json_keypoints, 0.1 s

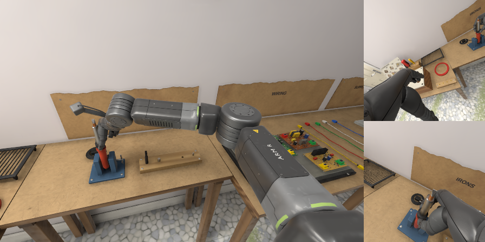R 643 -43 158, 4 37 -93, 99 -13 0, 22, tips 15 29 124, 24 66 125, 6 66 125, -10 40 63, -21 39 56. L 357 431 391, 0 0 -100, -100 0 0, 96, tips 15 12 123, 21 -106 124, 4 -106 125, -13 -107 122, -28 -104 102. Base. Head -31 28. Camera 122 -45 558, 71 -45 -54, -51 -86 5
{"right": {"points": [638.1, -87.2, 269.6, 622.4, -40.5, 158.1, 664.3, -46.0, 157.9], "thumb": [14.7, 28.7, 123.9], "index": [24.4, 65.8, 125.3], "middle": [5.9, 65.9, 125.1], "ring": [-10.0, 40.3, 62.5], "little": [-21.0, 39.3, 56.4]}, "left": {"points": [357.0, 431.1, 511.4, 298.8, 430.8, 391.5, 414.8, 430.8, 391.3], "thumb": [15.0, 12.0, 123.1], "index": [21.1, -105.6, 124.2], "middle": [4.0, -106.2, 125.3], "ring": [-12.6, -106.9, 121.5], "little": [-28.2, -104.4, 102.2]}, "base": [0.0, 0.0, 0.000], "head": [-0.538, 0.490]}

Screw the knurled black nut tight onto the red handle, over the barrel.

{"right": {"points": [621.4, -79.5, 270.6, 632.7, -34.6, 159.0, 655.8, -49.0, 158.9], "thumb": [17.4, 47.4, 118.0], "index": [22.8, 56.1, 122.5], "middle": [5.6, 55.7, 121.3], "ring": [-10.0, 40.3, 59.8], "little": [-20.1, 39.8, 54.8]}, "left": {"points": [356.6, 431.1, 511.9, 298.5, 430.8, 392.0, 414.5, 430.8, 391.8]}}
